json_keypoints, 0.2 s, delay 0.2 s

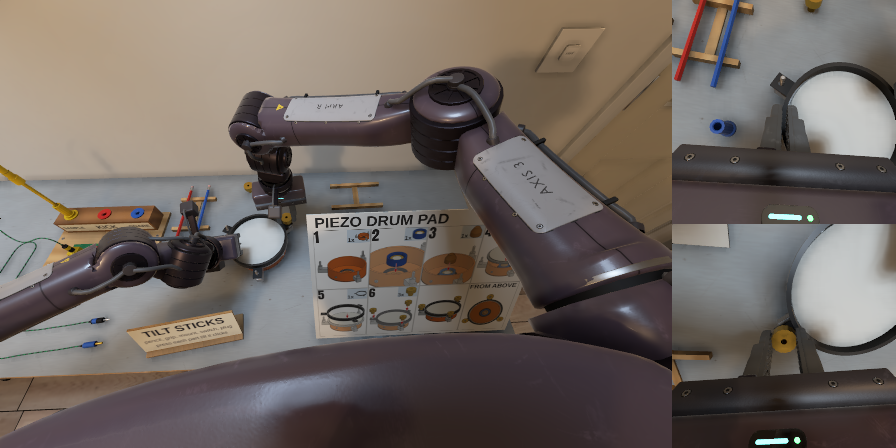R 507 63 873, 0 1 -100, -5 100 1, 25. L 464 211 864, 62 0 -78, 1 -100 0, 5. Base. Camera 125 -7 1426, 53 -8 -85, -14 -99 0
{"right": {"points": [507.9, 61.9, 993.0, 508.7, 40.1, 872.8, 506.3, 85.2, 873.1]}, "left": {"points": [389.1, 210.4, 958.5, 463.7, 198.5, 864.6, 463.5, 223.0, 864.4]}, "base": [0.0, 0.0, 0.000]}

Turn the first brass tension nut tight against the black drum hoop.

{"right": {"points": [507.7, 61.7, 993.2, 508.9, 30.8, 873.0, 506.3, 93.7, 873.3]}, "left": {"points": [387.6, 210.2, 959.8, 462.7, 189.4, 866.2, 462.1, 231.7, 865.8]}, "base": [0.0, -0.1, 0.000]}
